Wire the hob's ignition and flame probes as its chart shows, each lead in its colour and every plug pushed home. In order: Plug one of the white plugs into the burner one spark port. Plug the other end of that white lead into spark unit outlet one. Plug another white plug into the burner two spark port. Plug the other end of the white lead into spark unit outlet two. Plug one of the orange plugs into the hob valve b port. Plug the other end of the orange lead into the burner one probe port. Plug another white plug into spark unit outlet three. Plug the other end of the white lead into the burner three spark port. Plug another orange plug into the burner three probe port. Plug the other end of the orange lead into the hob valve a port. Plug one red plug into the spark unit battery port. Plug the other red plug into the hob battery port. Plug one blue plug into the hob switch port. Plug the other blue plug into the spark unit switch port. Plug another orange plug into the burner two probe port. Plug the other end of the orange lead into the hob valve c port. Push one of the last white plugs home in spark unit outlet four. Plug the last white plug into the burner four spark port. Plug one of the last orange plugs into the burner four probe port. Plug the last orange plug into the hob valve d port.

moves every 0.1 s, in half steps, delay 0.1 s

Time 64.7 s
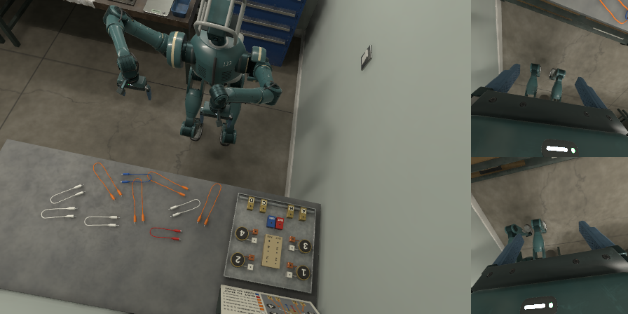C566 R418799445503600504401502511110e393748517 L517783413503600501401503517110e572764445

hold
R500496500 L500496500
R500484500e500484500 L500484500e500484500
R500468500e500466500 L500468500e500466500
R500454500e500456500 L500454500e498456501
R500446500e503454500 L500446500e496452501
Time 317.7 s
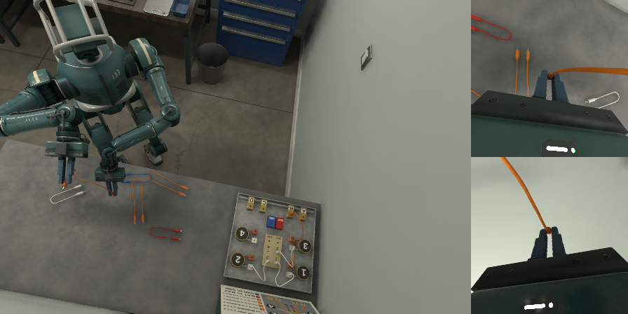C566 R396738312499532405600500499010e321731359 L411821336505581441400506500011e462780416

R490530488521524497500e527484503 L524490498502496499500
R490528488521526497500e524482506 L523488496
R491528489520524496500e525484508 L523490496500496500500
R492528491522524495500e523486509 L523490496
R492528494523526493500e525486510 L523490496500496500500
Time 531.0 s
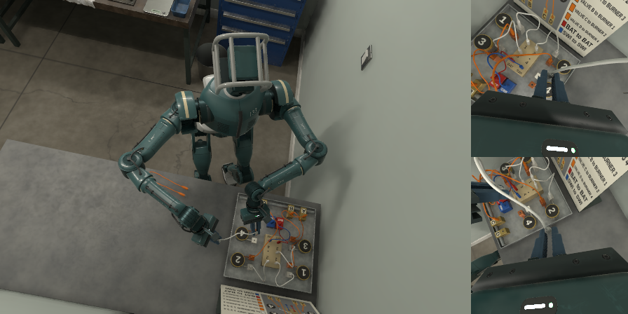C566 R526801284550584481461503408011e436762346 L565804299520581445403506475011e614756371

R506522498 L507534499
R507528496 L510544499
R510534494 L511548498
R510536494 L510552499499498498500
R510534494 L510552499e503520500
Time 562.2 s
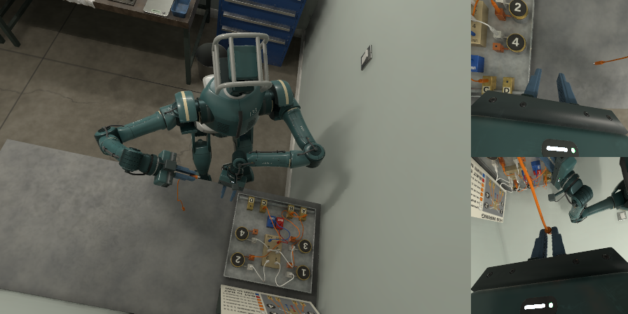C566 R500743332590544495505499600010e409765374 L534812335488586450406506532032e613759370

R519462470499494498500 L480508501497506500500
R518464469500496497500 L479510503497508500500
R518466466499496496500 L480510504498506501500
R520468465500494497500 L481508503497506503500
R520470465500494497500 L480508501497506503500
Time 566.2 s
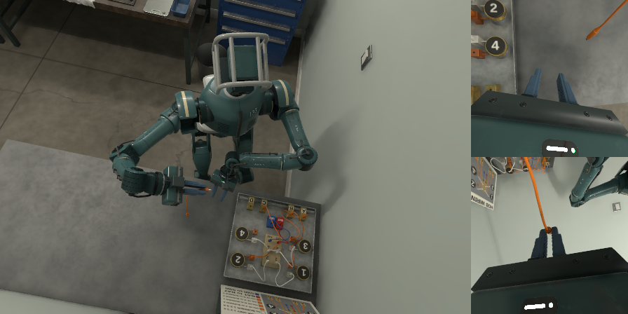C566 R509727316592540505495499600010e430757352 L524817336482584449410506542032e606763367

hold
hold
hold
hold
hold
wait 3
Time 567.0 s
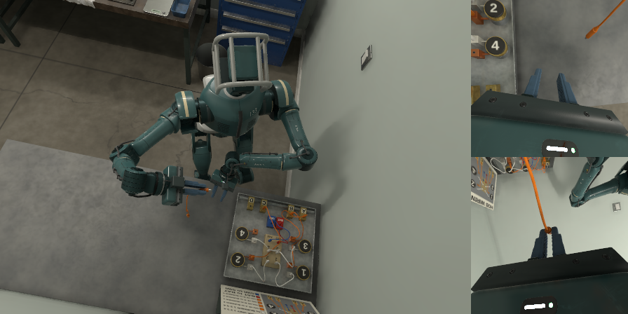C566 R509727316592540505495499600010e430757352 L524817336482584449410506542032e606763367

hold
hold
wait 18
L491502502
L480504501
L470506499e471498494
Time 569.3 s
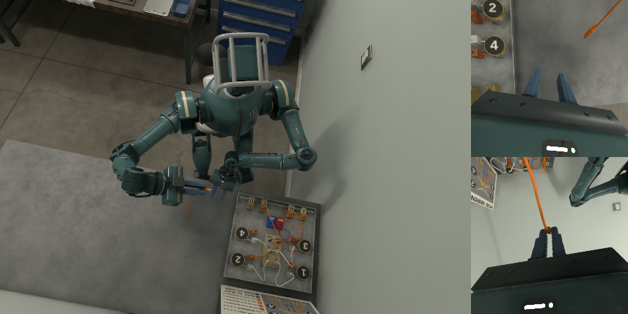C566 R509727316592540505495499600010e430757352 L523817336482584449410506542032e605764367

L462506496500502500500
L452508494
L446510489
L443510483500502500500
L444508477
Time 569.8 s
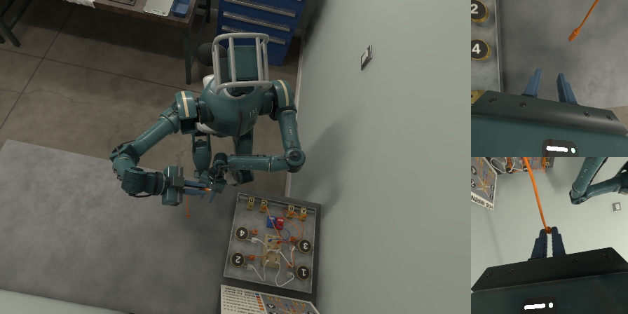C566 R509727316592540505495499600010e430757351 L511820334481584449410506543032e594765365

L447508469
L452508465e448506500
L459506459500500500500
L468506454
L476506454
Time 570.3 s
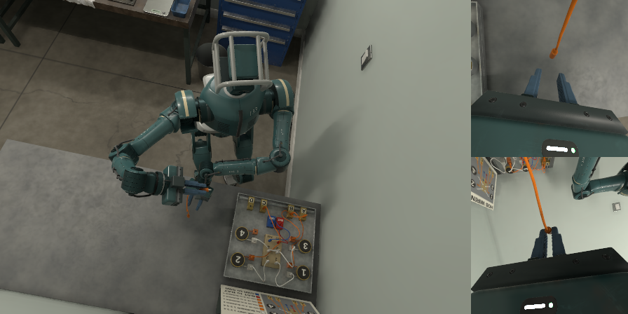C566 R509727316592540505495499600010e429756352 L497822324482584449410507544032e579767365

L483504459
L488502468
L495500478
L498500489
hold
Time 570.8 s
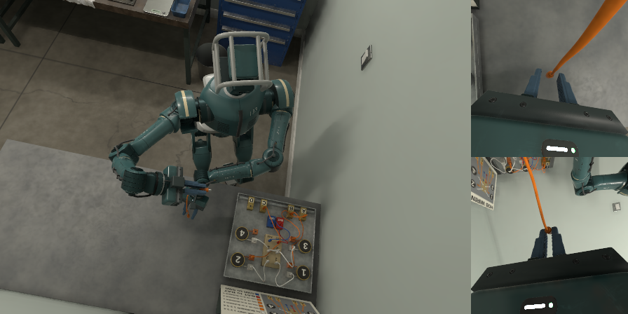C566 R509727316592540505495499600010e429756352 L494823315481584449410506544032e573770366

hold
hold
L502500499500500500468
hold
hold
hold
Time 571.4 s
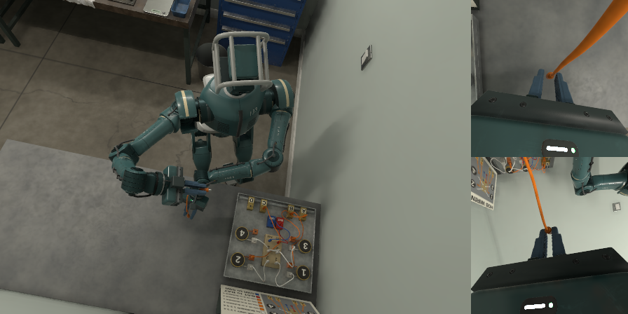C566 R509727316592540505495499600010e429756352 L494823315481584449410506544018e572770366

hold
hold
hold
hold
R497506500500496503500 L503498500
R494512500498492507500 L507496502
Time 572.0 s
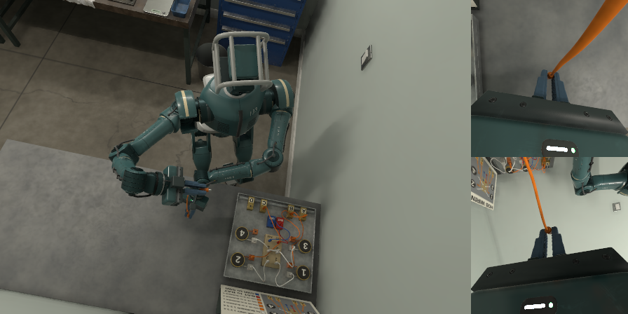C566 R509727316592540505495499600010e429756352 L494823315481584449410506544011e572770366

R493518498498486510500 L513494502500498500500
R492524497498482513500 L518492503500494500500
R488532495497478515500 L522490505500494500500
R485536495496474517500 L526490506498494501500
R485538495494474518500 L528490505498494501500
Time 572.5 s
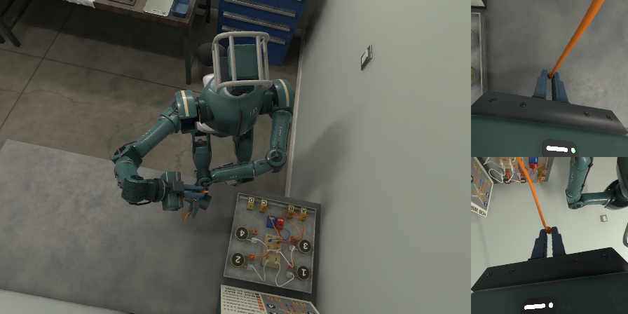C566 R506733316586549517481500598010e433755349 L498821316483584448409506541011e576769365

R485538495493474519500 L527490503500494500500
R486536496493472519500e525484489 L525490505500494500500
R488538495491472521500e511464504 L526492506500494500500
R489538494490474519500e499444517 L528492505499494498500
R488534495490474516500e500438521 L526492506499494498500
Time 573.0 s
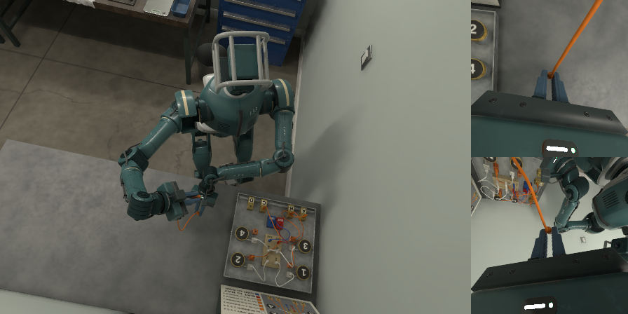C566 R501744315569564534456501590010e439750346 L505818317485583447407506536011e583767365

R488532495489474515500e507440520 L525492505500494500500
R489536494487474516500e513444518 L525492505498494501500
R489536494487474516500e517452514 L528492505498494501500
R490534495486474515500e516464510 L526492506500494500500
R492532497486474515500 L525492505500494500500
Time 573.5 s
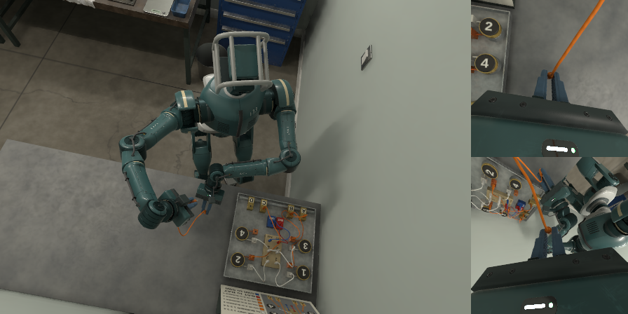C566 R496754313549577541434501575010e442735351 L513816319488583445405506530011e590765365

R492532497485474513500e511490501 L525494505500494500500
R495534497485474513500 L527496503500494500500
R497532497484474512500 L524494503499496498500
R499532496482474513500 L524492503499496498500e518488503
R498530494481474511500 L525494505500494500500
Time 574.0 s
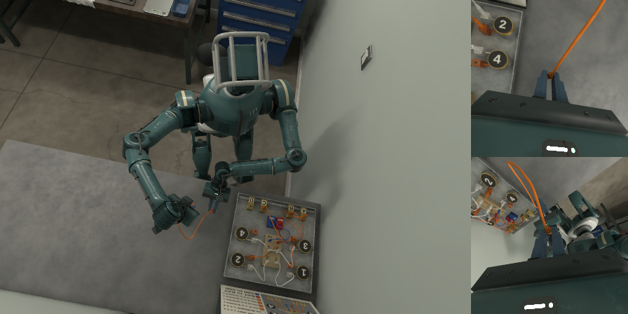C566 R494763311528588539417502556010e444732352 L520814321491582444404507525011e595764365

R499528496481474509500 L526496506500494500500
R500530494481474509500 L525494505500494500500
R502530493481476509500 L525494505500494500500
R502528493481476506500 L524494506500494500500
R503528495480474504500 L525494505498494501500
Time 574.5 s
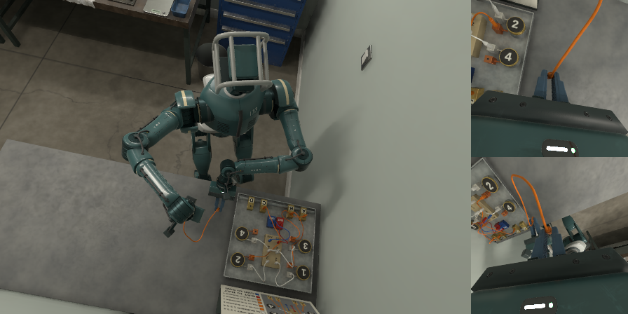C566 R493772309511596527406502534010e444732352 L527812323494582443402507520011e601762366

R505528493480474504500e490498506 L525494505498494501500
R506526492480474504500 L525494505
R508526493479474503500 L524494506500496500500
R508526493480474501500 L522494505499494498500e515488505
R509526492482474500500 L522496505499494498500
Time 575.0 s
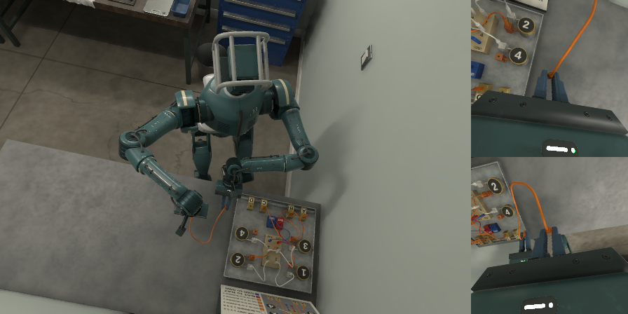C566 R494779306503600509400502509010e440733353 L534811324496582442401506515011e607762368

R509526492480474499500 L525496505500494500500
R510526494480474499500 L525496505500494500500
R512526495482474497500 L524496503500496500500
R512526495482474497500e480510507 L524498503500496500500
R512526495482472494500 L525500505500494500500
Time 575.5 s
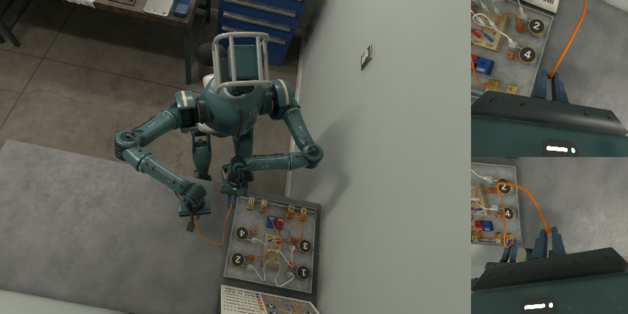C566 R498786303504600491401502483010e436737354 L540810326499581442401506510011e612760369

R512526495482472494500 L526500506502494499500
R512526495483472493500 L525500508502496499500
R516526497485472495500 L525498505500496500500
R517526498485472492500 L525498505500494500500
R517524498485472492500 L522500505500494500500
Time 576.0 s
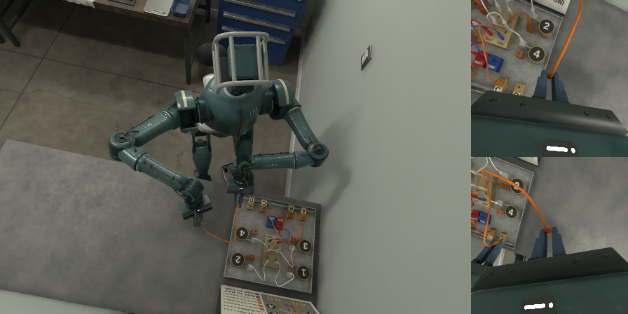C566 R502793301513597477410502457010e430742356 L547809327502582442400507506011e617760371

R517526498487472490500 L522500505500496500500
R520526499487472490500e482516507 L525500505500496500500
R521526500488470489500 L526500506500496500500
R521526503489470491500 L524500506500496500500
R521528503489472491500 L524500506500496500500
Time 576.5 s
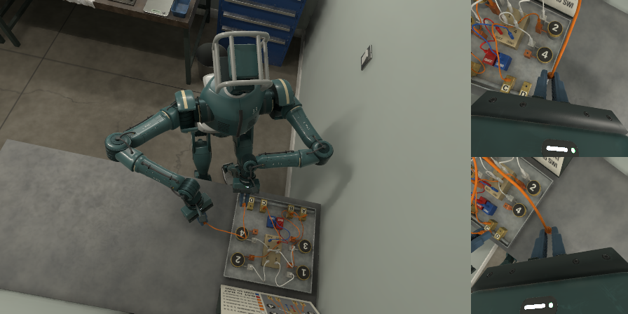C566 R509800300529591471425502433010e425747358 L554809329505581442400506501011e622760374

R522524505490472488500 L522500505500496500500
R520520504492474488500 L520500504500496500500
R515518503495478491500 L517500501500496500500
R513514502495484494500 L514500501
R510510502496490495500 L508500503500498500500
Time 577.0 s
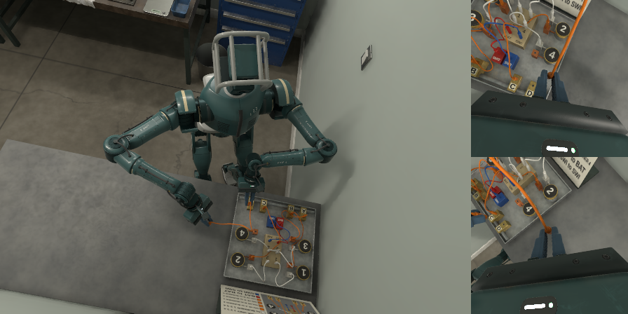C566 R515806301544585473445502417010e422754358 L560809330507581442400506497011e627760376

L503500503
R500502500500498500500
hold
hold
R501504502 L504506502e503496503
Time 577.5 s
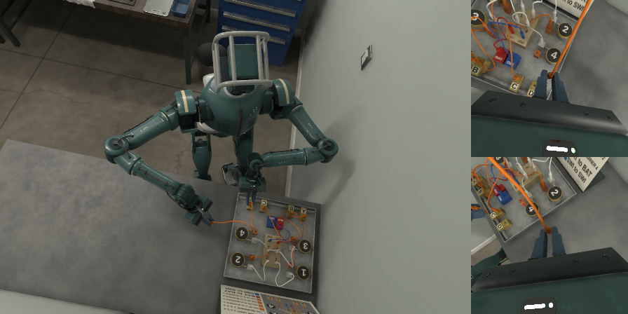C566 R517807302547584474449502414010e422755358 L561809331507581442400506496011e627760377

R503508500e502498499 L507512505
R504510502 L509520511
R505514503502498499500 L512526514
R507522505 L513534515
R508524503500498500500 L515540514
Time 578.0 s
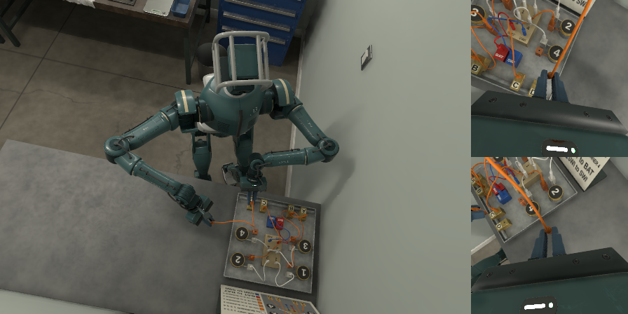C566 R518809302548584474450502414010e422755358 L563813333507581442400506496011e629761378

R510524505500498500500 L515542514
R510524505 L513544515
R508524503500498500500 L509544513
R508526503 L509546511
R508526503500498500500 L508548509e503522503
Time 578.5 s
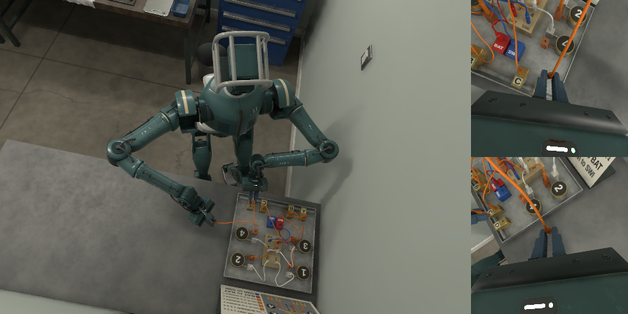C566 R520816303548584475451503413010e424757356 L566825337507581442400506496011e632768380

R510522505500496500500 L507546508
R507520505 L504540505
R505518503 L504534502
R505512503 L501526502
R504508502500498500500 L501518502
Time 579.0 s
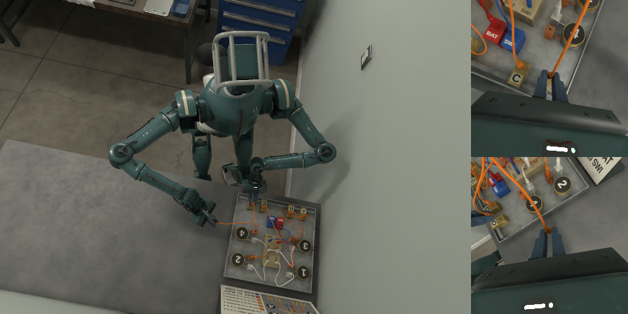C566 R522822304549584476453502412010e425759354 L568837338507581442400506496011e633775380

R501504502
L500502500
hold
hold
hold
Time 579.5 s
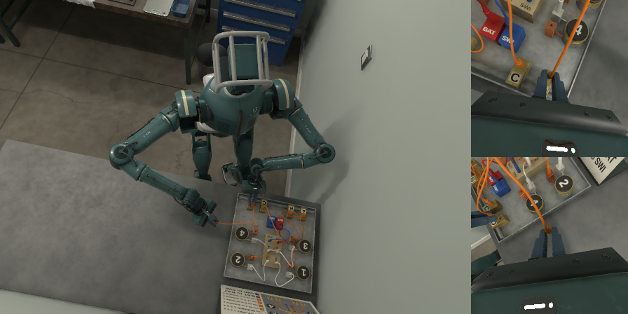C566 R523823305549584477454502411010e426759354 L568839338507581442400506496011e633776381

hold
L500502500
L500504500
L498504501
hold
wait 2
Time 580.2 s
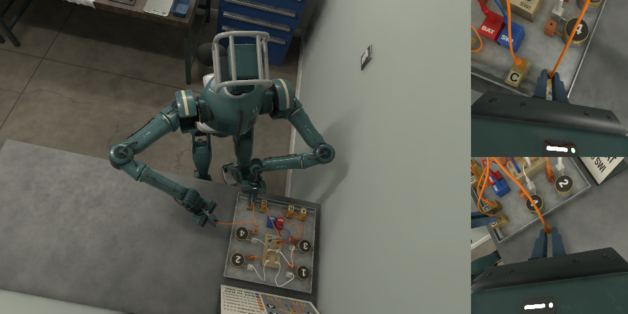C566 R523823305549584477454502411010e426759354 L568840339507581442400506496011e632777380

L500504500
L500510500
L500512500
L500512500
L500514500
L500514500
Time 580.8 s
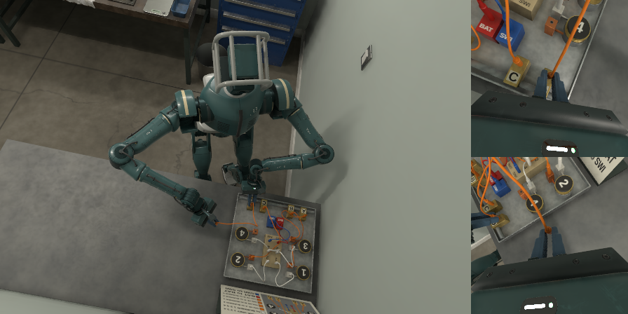C566 R523823305549584477454502411010e426759354 L568842339507581442400506496011e632778380

L502514499
L502516499
hold
L500512500502500499500
L500514500
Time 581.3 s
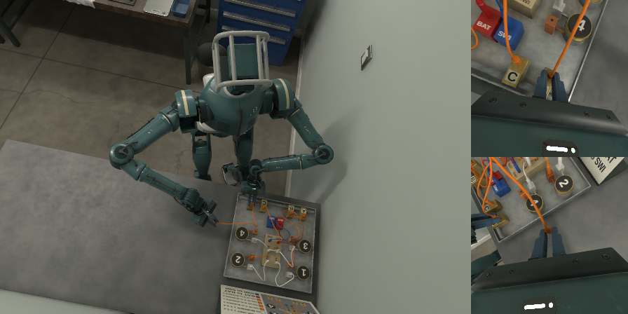C566 R523823305549584477454502411010e426759354 L568843339507581442400506496011e632779381

L502516499
L502518499
hold
hold
L502520499
hold
hold
L502518499
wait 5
L502510499
L502502499
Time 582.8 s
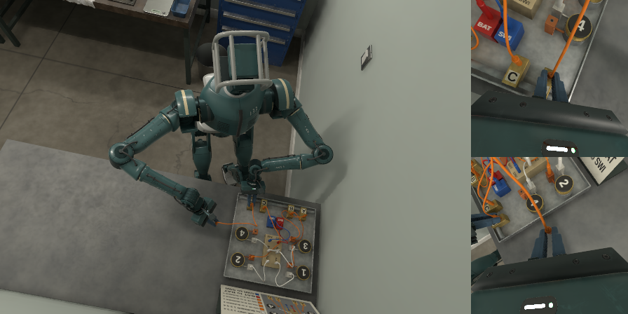C566 R523823305549584477454502411010e426759354 L568843339508581441400507496011e632780380

L502500499
hold
hold
hold
hold
L502498499
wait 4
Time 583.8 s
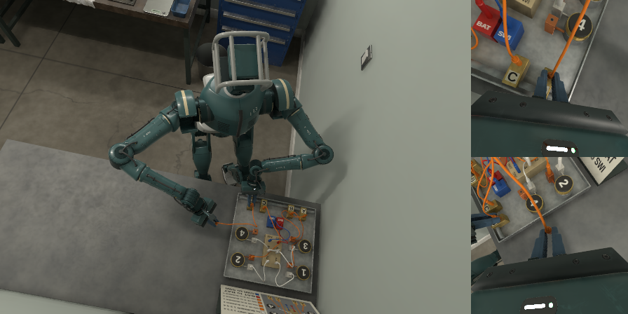C566 R523823305549584477454502411010e426759354 L568843338507582443400507497011e632779381

hold
L502498499499500498514
L502500499
hold
hold
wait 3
